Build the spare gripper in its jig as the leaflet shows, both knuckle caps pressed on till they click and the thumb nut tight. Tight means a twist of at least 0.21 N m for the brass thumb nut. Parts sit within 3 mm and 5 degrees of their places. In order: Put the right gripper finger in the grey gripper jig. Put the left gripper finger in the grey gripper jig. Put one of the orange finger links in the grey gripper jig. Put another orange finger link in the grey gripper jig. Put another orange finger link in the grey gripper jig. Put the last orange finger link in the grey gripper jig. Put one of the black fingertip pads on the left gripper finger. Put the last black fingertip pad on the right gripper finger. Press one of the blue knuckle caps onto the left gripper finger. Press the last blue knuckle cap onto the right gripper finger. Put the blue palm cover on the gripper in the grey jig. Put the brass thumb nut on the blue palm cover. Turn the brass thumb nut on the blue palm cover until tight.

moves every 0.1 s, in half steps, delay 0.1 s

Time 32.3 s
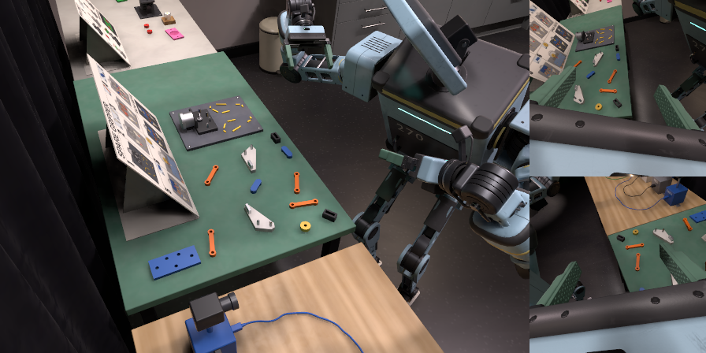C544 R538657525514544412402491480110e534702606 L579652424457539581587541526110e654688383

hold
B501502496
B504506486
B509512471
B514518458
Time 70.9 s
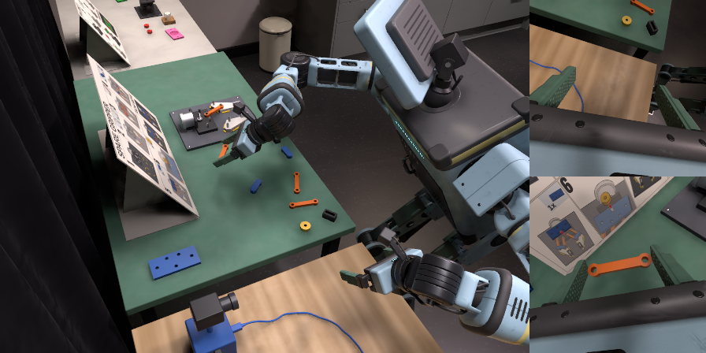C544 R472701482424564515520500598087e528672548 L559693381466571562588500548110e650674330

R490500628501522497500e525498589
R484502627499522498500e529502582
R482502626500522500500e531502574
R474500625500522500500e534500571
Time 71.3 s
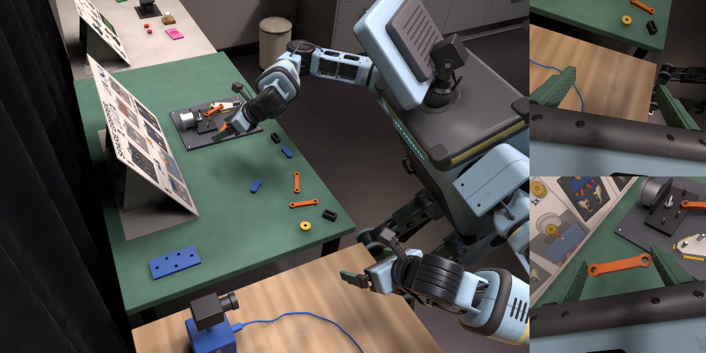C544 R469701511428564527535500594087e533672567 L559693381466571562588500548110e650674330

R471504623500520500500e532502560
R466506623502522499500e529502550
R461504621500522500500
R457512619500520500500
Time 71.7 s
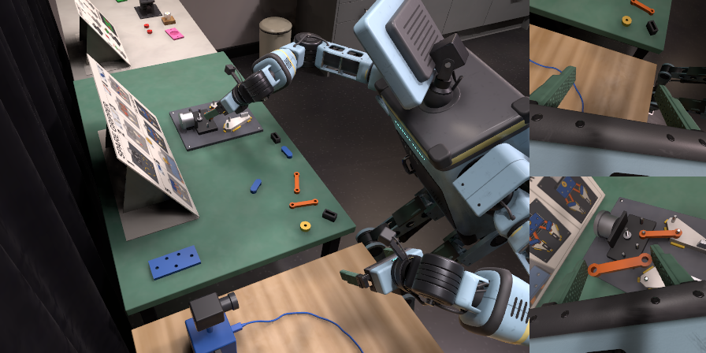C544 R462702538434565539550500587087e540672581 L559693381466571562588500548110e650674330

R455516615501520502500
R457532610501520502500
R462546598500518500500
R476556565500512500500e505516504
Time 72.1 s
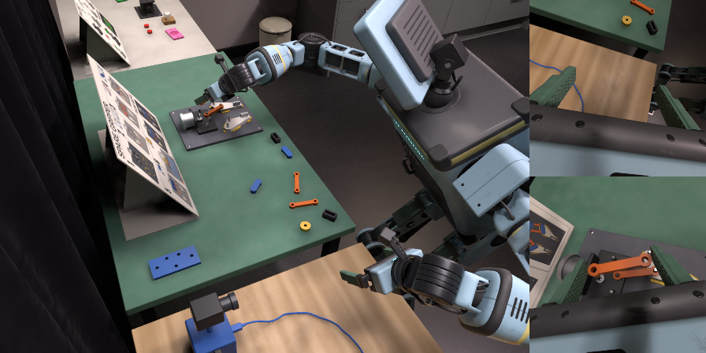C544 R452707562441564548563500578087e544674586 L559693381466571562588500548110e650674330

R488550529501506502500e499510498
R497530506
hold
hold
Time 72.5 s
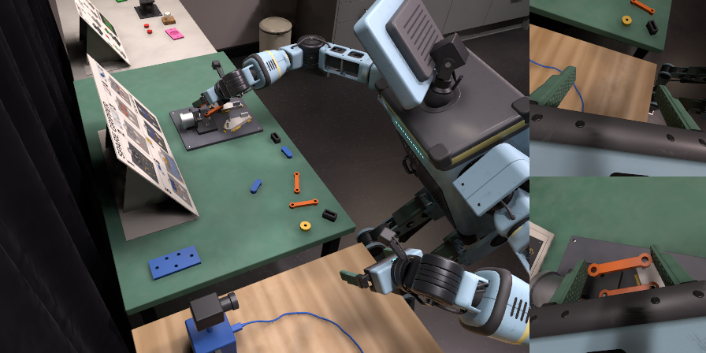C544 R450716569442564551566500575087e544677587 L559693381466571562588500548110e650674330

hold
R500502500
R500506500
R501508502499500498500
R501510502
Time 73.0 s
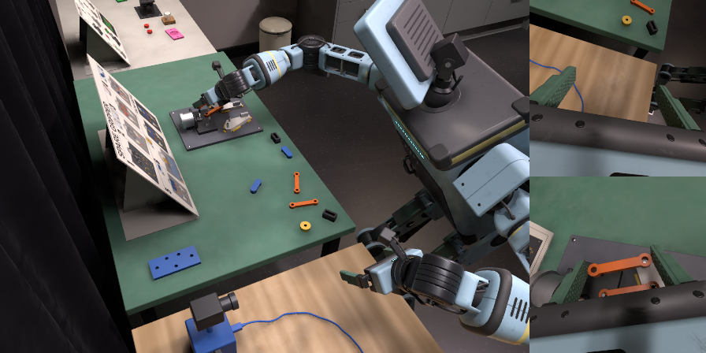C544 R450717569442564551566500575087e544677587 L559693381466571562588500548110e650674330

R500512500
R500512500
R500510500
R500510500
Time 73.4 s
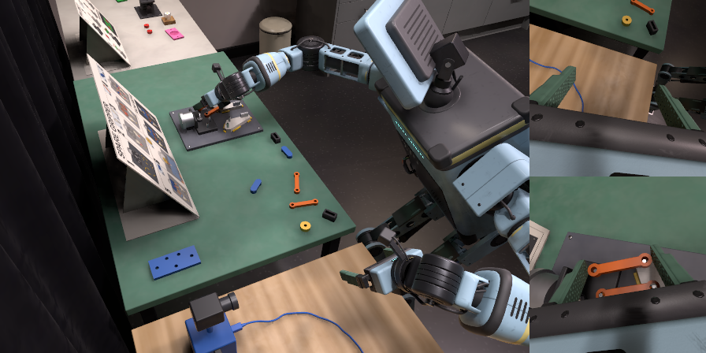C544 R450719569443565550566500575087e544678587 L559693381466571562588500548110e650674330

R500512500
R500512500
R500512500
R500510500
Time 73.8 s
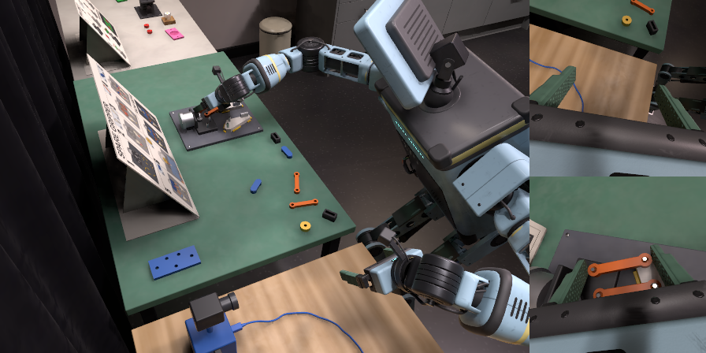C544 R450722569443565550566500575087e544679587 L559693381466571562588500548110e650674330

hold
hold
R500502500500500500514
R500502500500500500510
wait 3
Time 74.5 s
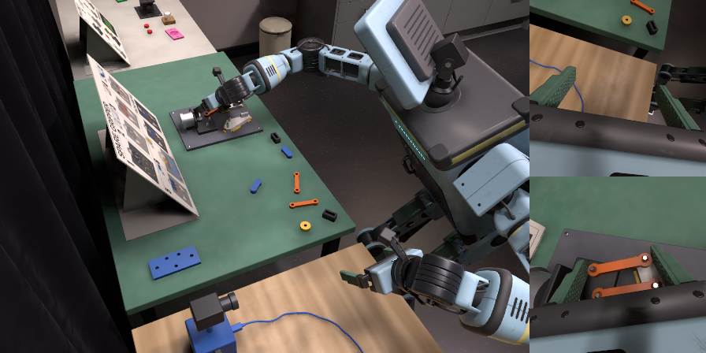C544 R450722569442564550566500575087e544680587 L559693381466571562588500548110e650674330

hold
hold
hold
R500492500
R500472500
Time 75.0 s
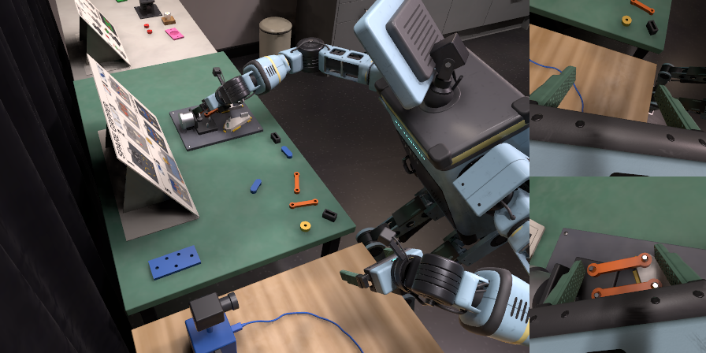C544 R450723569443565550566500575096e544680587 L559693381466571562588500548110e650674330

R506452490500494500500
R522444470499478498500
R539450450499462498500
R553464430499450498500
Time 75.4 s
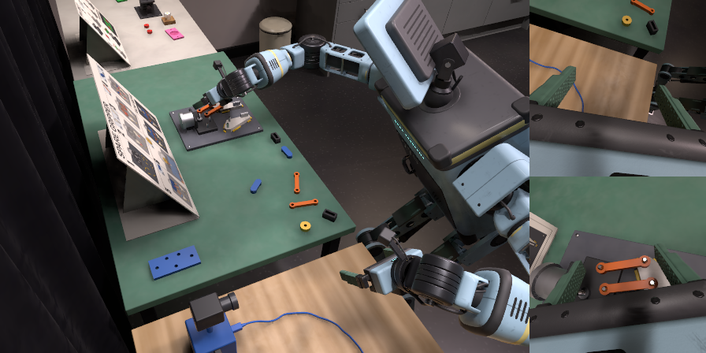C544 R452714566439565546560500580097e546677589 L558693381466571562588500548110e650674330

R562476417499442498500
R566486412499440498500e546490543
R568492411498438496500e543488538
R571494412498438496500
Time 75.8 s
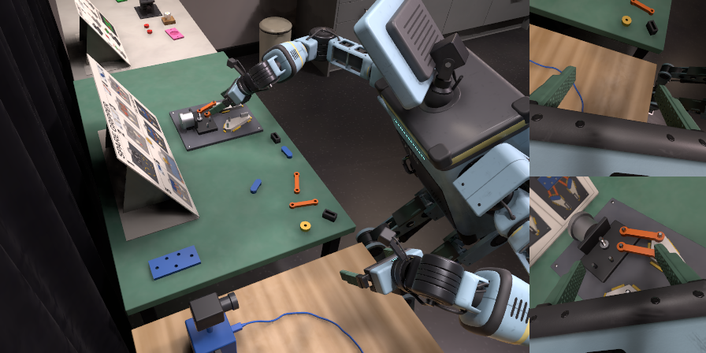C544 R465708549427566518523499597097e556674599 L559693381466571562588500548110e650674330

R571496412501440497500
R571498412501440497500
R573500413498438496500
R575500412498438496500
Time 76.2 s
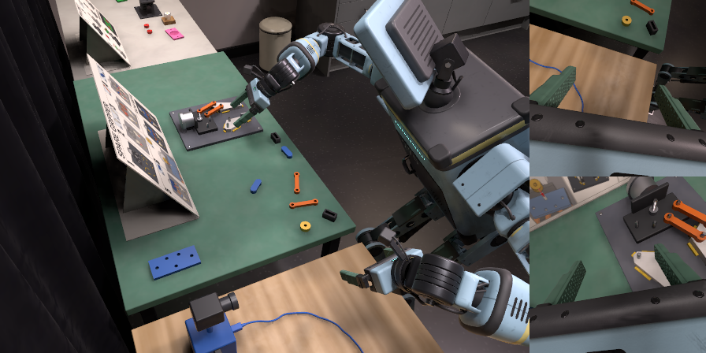C544 R481707530428567485478499598097e563674604 L559693381466571562588500548110e650674330

R576502413501438497500e507492505
R578504413501436497500
R579504414501438497500
R579508414501438497500
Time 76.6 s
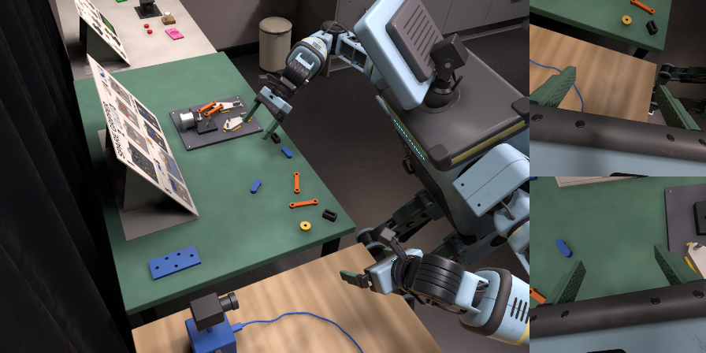C544 R498707512443569455436499577097e565673606 L559693381466571562588500548110e650674330

R580510413501438497500
R582512417501438497500
R582522420500440500500e462504468
R577540424500440500500e456512460
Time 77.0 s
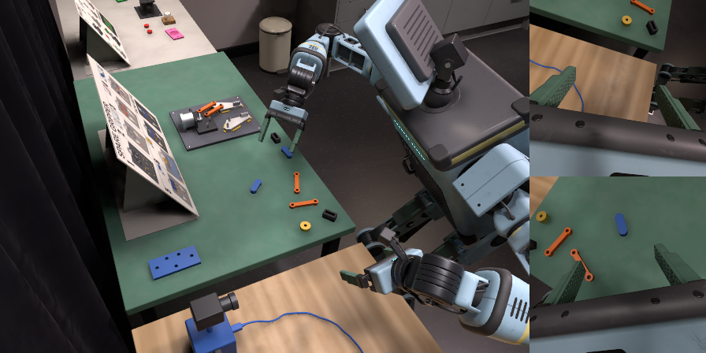C544 R516709494471570435409499541097e560674602 L559693381466571562588500548110e650674330

R568552436502448499500e457516462
R544554460502466499500e470524471
R520540482500484500500e488518486
R506522494 L501500502
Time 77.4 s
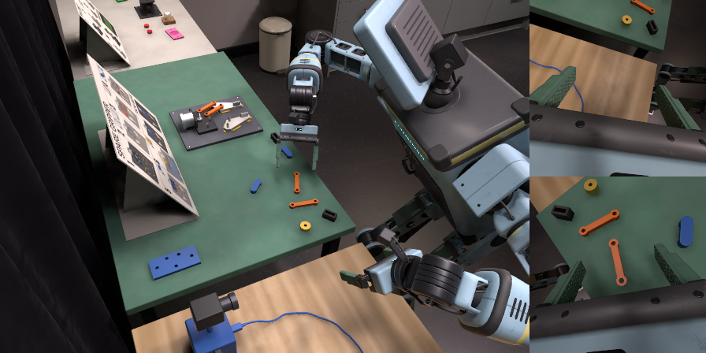C544 R530719480495571430400499505097e551677595 L558693381466571562588500548110e650674330

R500508500500498500500
hold
R500500500
R501506497500500500460
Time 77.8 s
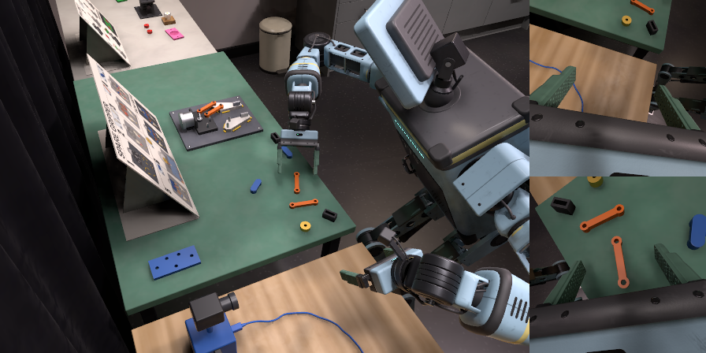C544 R530722480498571430400499502097e551678594 L559693381466571562588500548110e650673330

R500522491499500498460
R500534487501500497460
R500534487502500499460
R500524491500502500460
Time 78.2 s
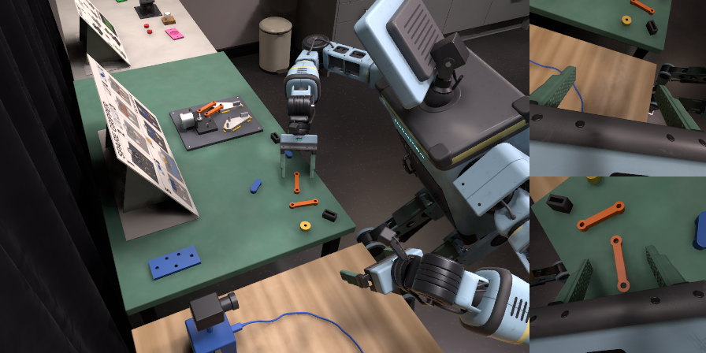C544 R531726478498571430400500502068e549680592 L559693381466571562588500548110e650673330

R498512496500502500472
R500504500500500500500
R500500500
hold
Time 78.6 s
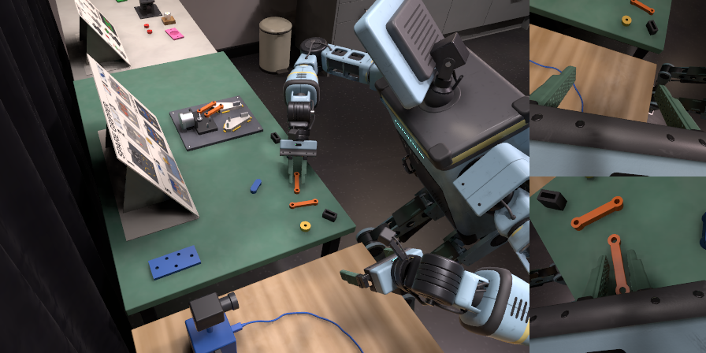C544 R530729477498571430400500503026e548682591 L559693381466571562588500548110e650673330

hold
hold
R500500500500500500474
hold
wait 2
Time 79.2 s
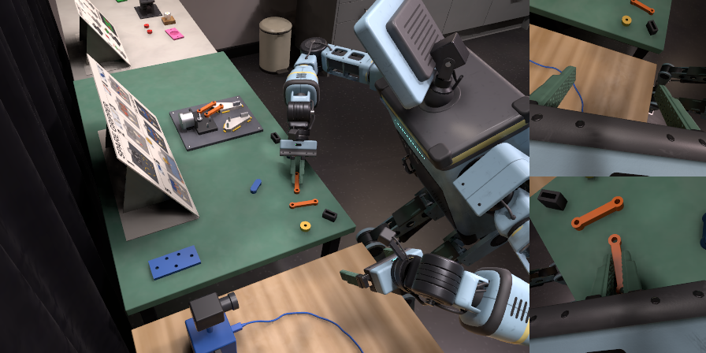C544 R530729477498571430400500503012e549682591 L559693381466571562588500548110e650673330

R500494500
R500478500
R490462507500504500500
R471452527500514500500
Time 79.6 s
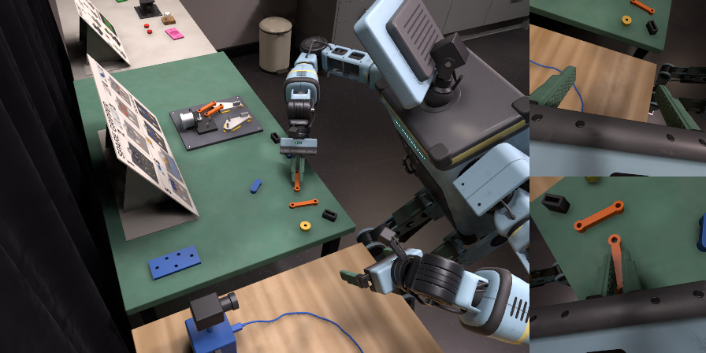C544 R530726477498571430400500503012e549681591 L559693381466571562588500548110e650673330

R450448547500522500500
R430454565500530500500
R417462577500536500500e541478537
R414472581500540500500e540482535
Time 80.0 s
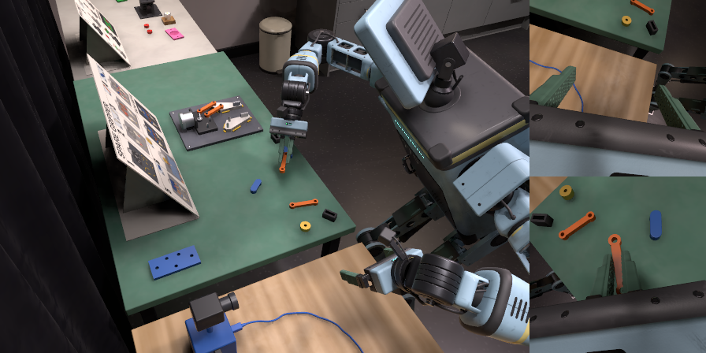C544 R518716488485571432402500522012e554677597 L559693382466571562588500548110e650673330

R411478584499540503500e537486530
R413490583501540502500
R411492584500540500500
R412498586500540500500
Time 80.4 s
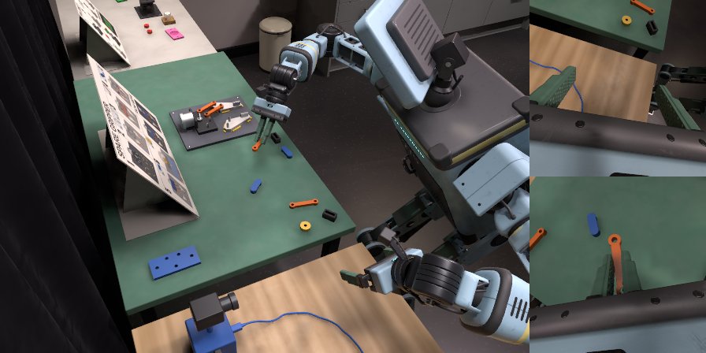C544 R498712506465571439413500550012e562674603 L559693381466571562588500548110e650673330

R418500580500538500500
R439500560501528502500
R462500539501518502500
R483500518
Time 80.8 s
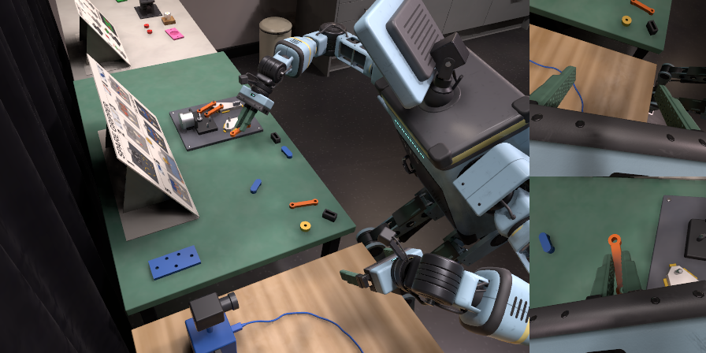C544 R483712521451571449428500569012e564674605 L559693382466571562588500548110e650673330

hold
R500500500500502500500
hold
hold
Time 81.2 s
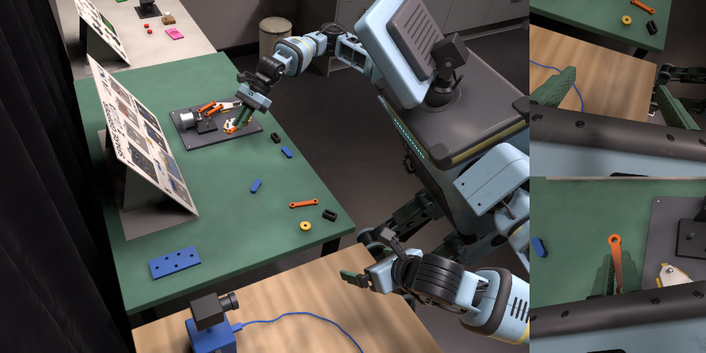C544 R481712523449571451430499571012e564674605 L559693381466571562588500548110e650673330

B499501500
B495506500
B489513500
R504496495 B483521501
B478527501
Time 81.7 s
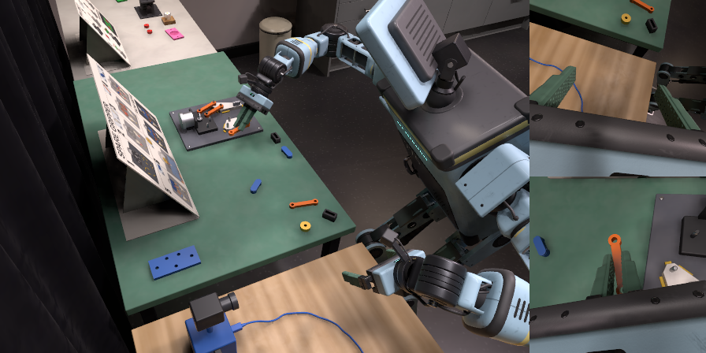C544 R484712521450571450430500571012e567674603 L561693380467571562588500548110e653673328

B475530501
B473532501
B474531501
B476529501
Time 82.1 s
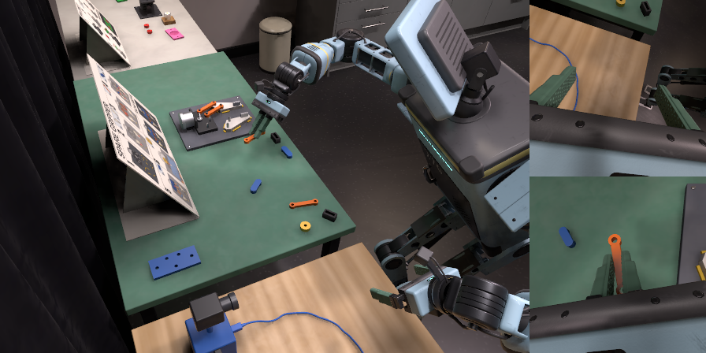C544 R497712510450571450430500571012e580674593 L575693369466571562588500548110e666673318

B480524501
B485518500
B491511500
hold
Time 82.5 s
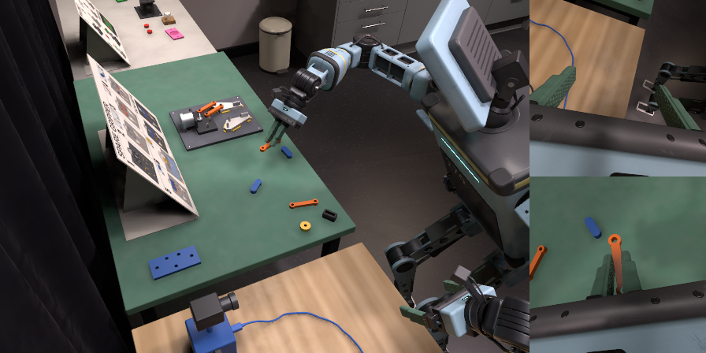C544 R509711501450571450429499571012e591674584 L587693360466571562588500548110e678673310

hold
hold
hold
hold
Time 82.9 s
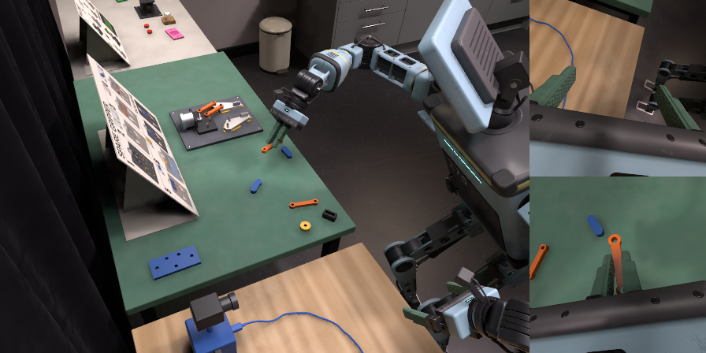C544 R509712501450571450429500571012e592674584 L587693360466571562588500548110e679673309

hold
hold
R477490521500510500500
R454478545500520500500
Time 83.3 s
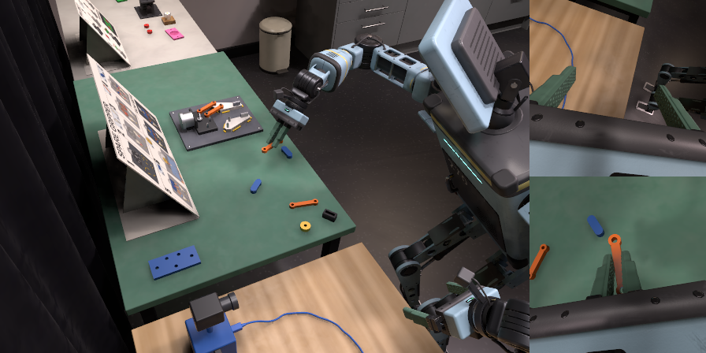C544 R510712501450571450429500571012e592674584 L587693360466571562588500548110e679673309

R432476568500530500500
R418480584500538500500
R409486594500544500500
R409492594501544502500
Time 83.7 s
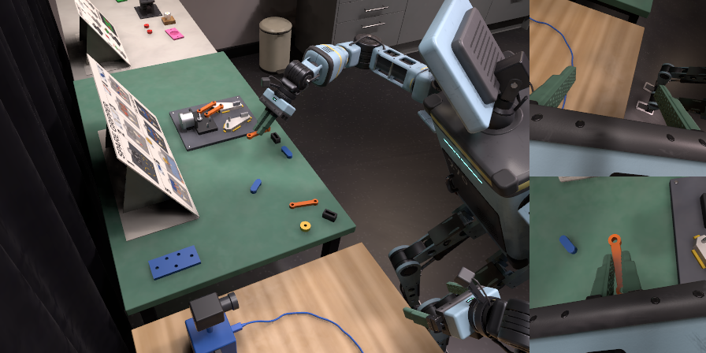C544 R496707514441571462446500584012e590674582 L587693360466571562588500548110e679673309

R411502593501542502500e470494478
R412512594500542500500
R412522594501542502500
R419534586503540501500
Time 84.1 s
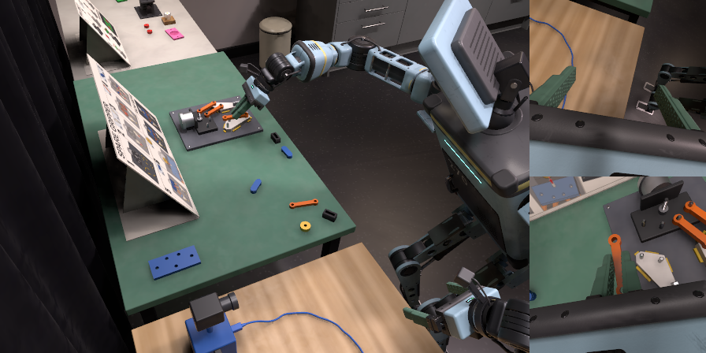C544 R476707534432571482475500597012e584673578 L587693360466571562588500548110e679673309

R444540561503530501500
R470540534501518502500
R489526513
R497510504
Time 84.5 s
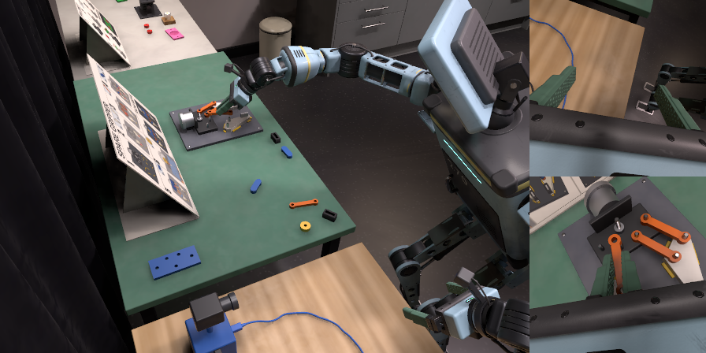C544 R463715548429571498497500600012e577676571 L587693360466571562588500548110e679673309

R500502500
hold
hold
R500504500501500497500
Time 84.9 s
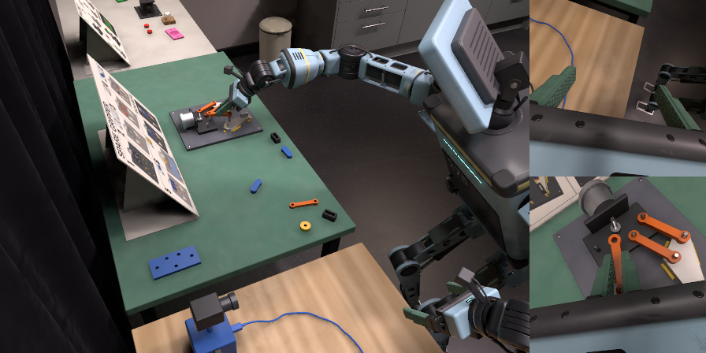C544 R463716548429570498497500600012e577676571 L587693360466571562588500548110e679673309

R500510500
R500512500
R500512500
R500510500
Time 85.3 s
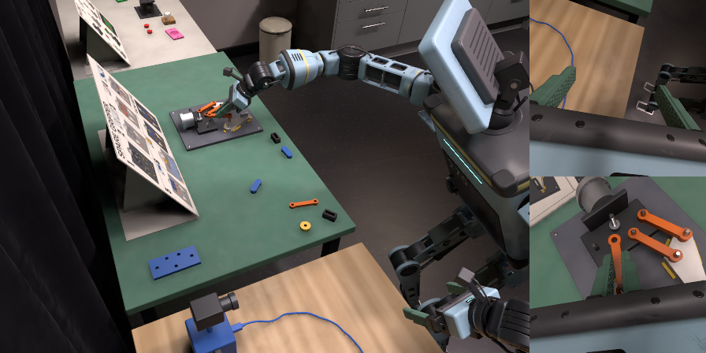C544 R463718548430571499497499600012e576677570 L587693360466571562588500548110e679673309

R500510500
R500512500
R500512500
R500512500
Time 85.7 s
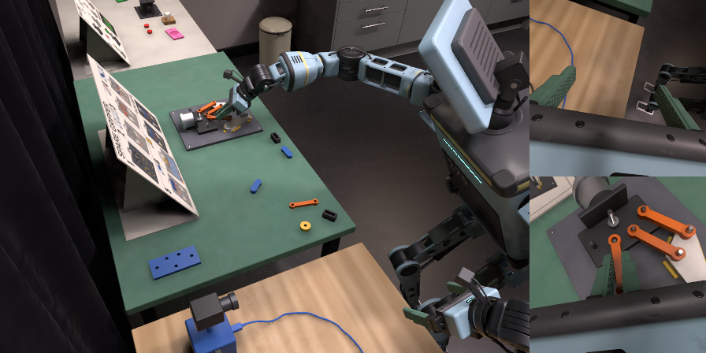C544 R463721548430571499497499600012e576678570 L587693360466571562588500548110e679673309

R500512500
R500510500
hold
hold
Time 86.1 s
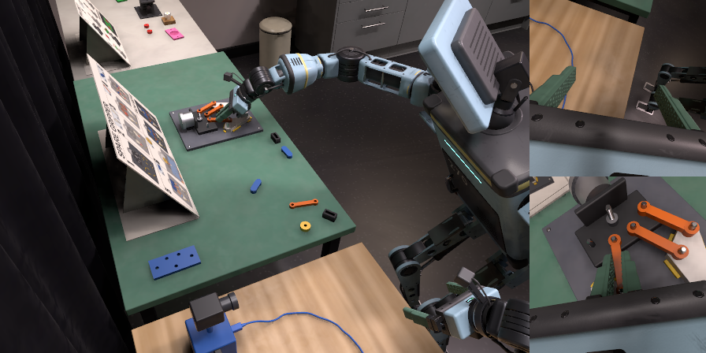C544 R463723548430571499497499600012e576679570 L587693360466571562588500548110e679673309

R500502500500500500515
R500502500500500500514
hold
hold
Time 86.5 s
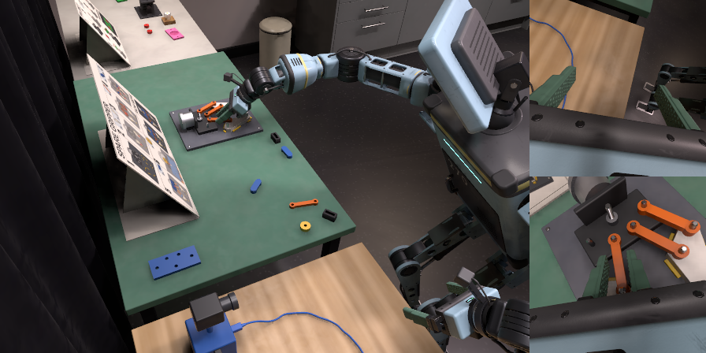C544 R463723548430571499497499600026e576679570 L587693360466571562588500548110e679673309

R500494500
R500474500
R505454493
R521444471500498500500
R540446447500496500500e514474518
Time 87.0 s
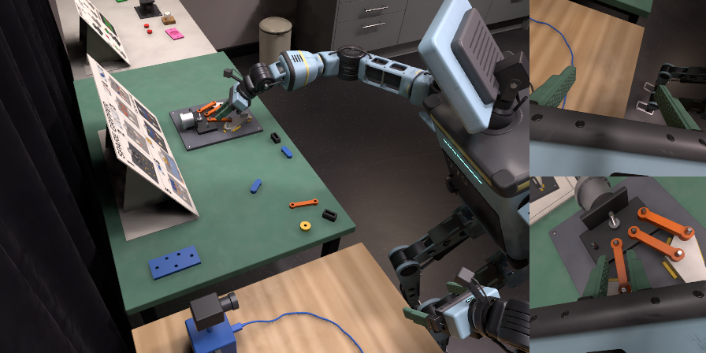C544 R463718548430571499497499600026e577677571 L587693360466571562588500548110e679673309

R559458423500496500500
R571474408500494500500
R575486403500494500500
R574492401500494500500
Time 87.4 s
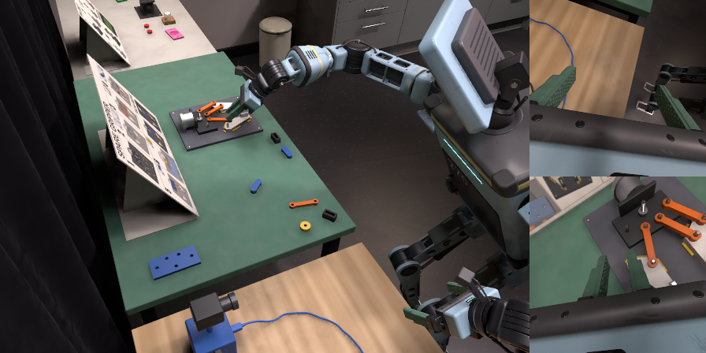C544 R475709532429571496494499600026e581673575 L587693360466571562588500548110e679673309

R575496399500494500500
R577498398500494500500e491494491
R576498401499494498500e486492487
R576500401499492498500e476498476
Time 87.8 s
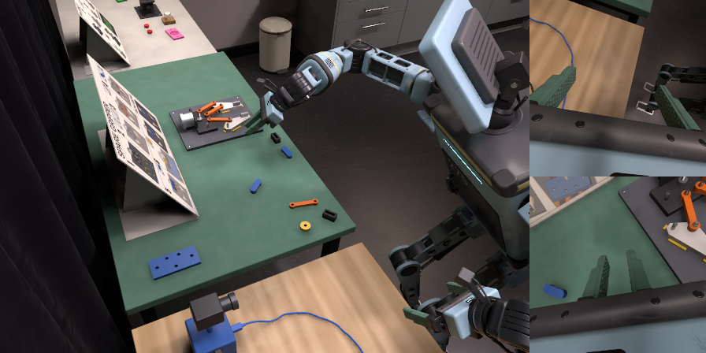C544 R492707511429570493490499599026e581673575 L587693360466571562588500548110e679673309

R576504401500494500500e471502470 Le500504500
R576504400500494500500e465502460
R575502399498494501500e460502451
R576512401500494500500e455504440
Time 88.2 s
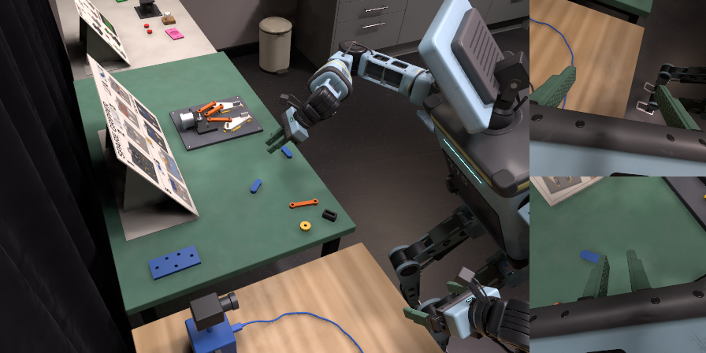C544 R509707490429570490485499599026e575673568 L587693360466571562588500548110e679673309

R576516401500494500500e452506431
R574518404498494501500e454510422
R571536408500494500500e457520419
R560550421500494500500e466528423
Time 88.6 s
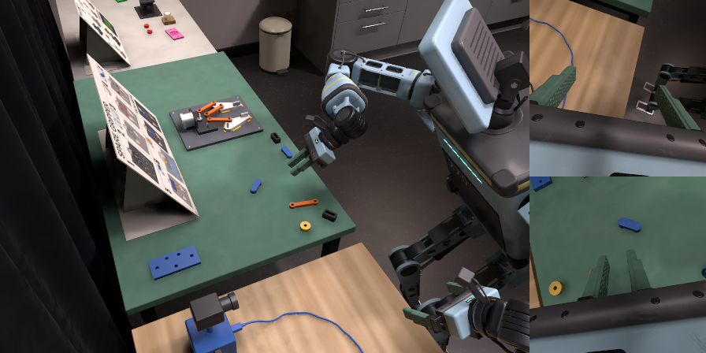C544 R526710468429569486481500598026e565674554 L587693360466571562588500548110e679673309

R539556450e481532447
R518548479500498500500
R506526494
hold
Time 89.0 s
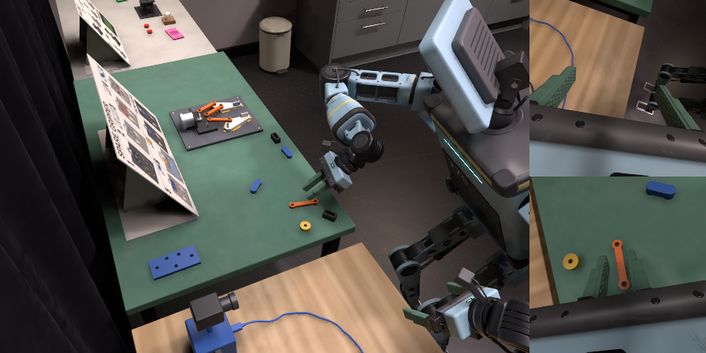C544 R535721457429569484478500598026e560680542 L587693360466571562588500548110e679673309

hold
R493518499
R486534499
R485538497
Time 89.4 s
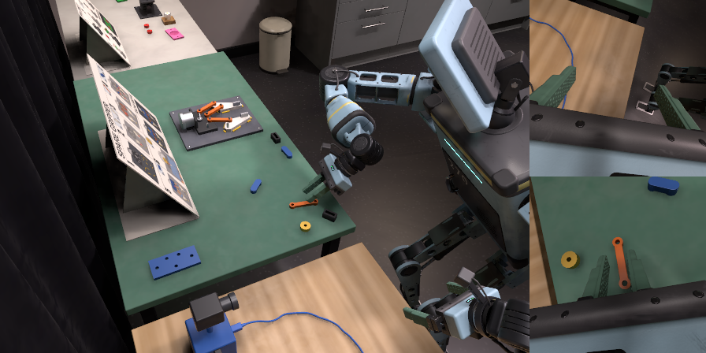C544 R535723456429569484478500598026e560682542 L587693360466571562588500548110e679673309

R489528497
R495514498
hold
R500500500
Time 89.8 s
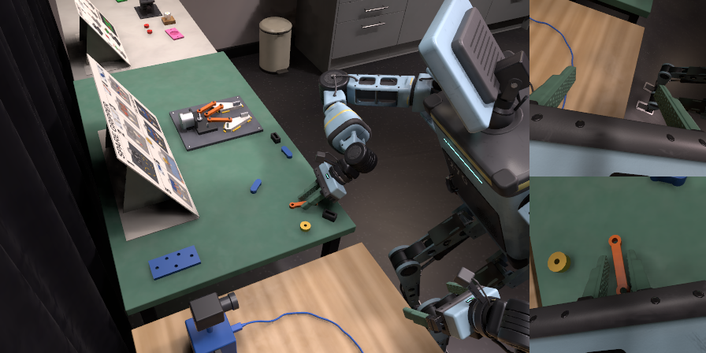C544 R532729456429569484478500598026e560685542 L587693360466571562588500548110e679673309

hold
R500500500500500500474
hold
hold
hold
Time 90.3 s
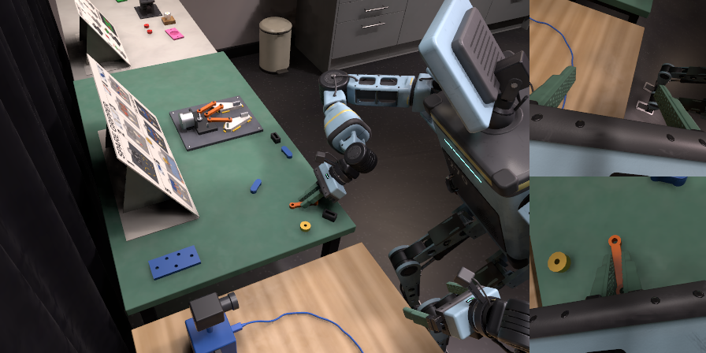C544 R532729456429569484478500597012e560685542 L587693360466571562588500548110e679673309

R500498500
R500484500
R497466504
R485446519e503464523
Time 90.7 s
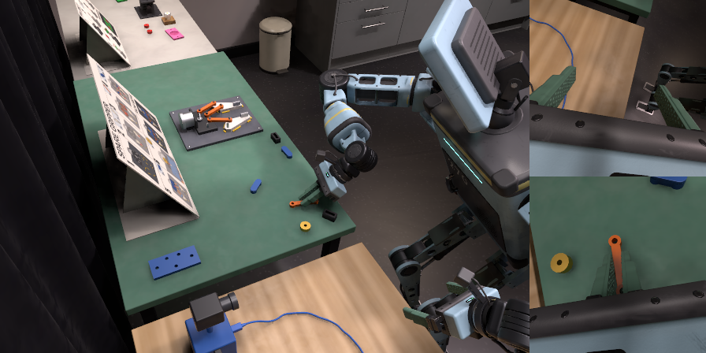C544 R532727456429569484478500597012e560685542 L587693360466571562588500548110e679673309

R467434540500502500500e512456539
R446442565500506500500e523462560
R428458586500506500500e536472576
R419476595500506500500e542484579
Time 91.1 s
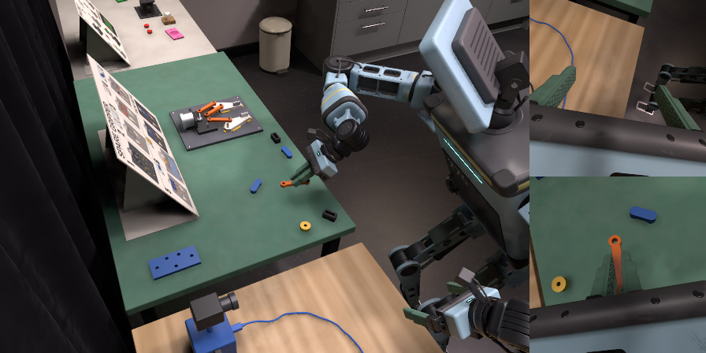C544 R523714467429569486480500598012e563677550 L587693360466571562588500548110e679673309

R418484601500508500500e543490568
R419492600500508500500e541494560
R419494600501506502500e537496548
R419498600501506502500e531500538
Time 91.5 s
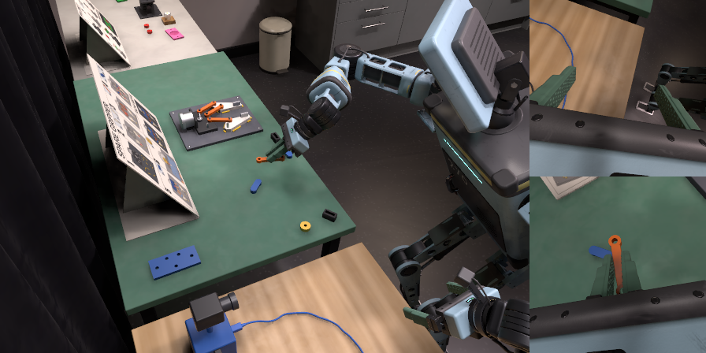C544 R505712488429569490485500599012e572674565 L587693360466571562588500548110e679673309

R418498598498506501500e528498531
R419504600500508500500
R418504598500508500500
R418506598500506500500
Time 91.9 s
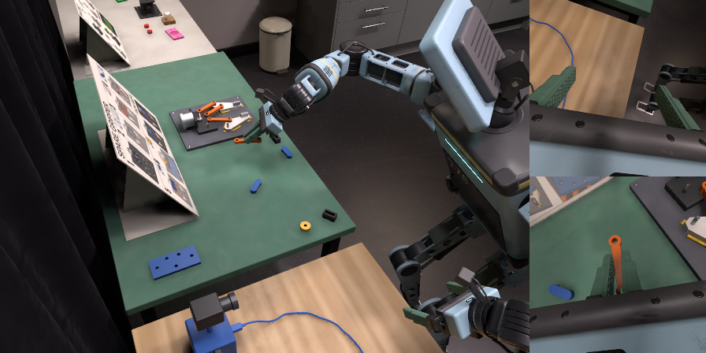C544 R487712510428569493490499600012e578674572 L587693360466571562588500548110e679673309

R419508600501506502500
R421510599501508502500e487500489
R423510593e484498483
R442512570501504502500
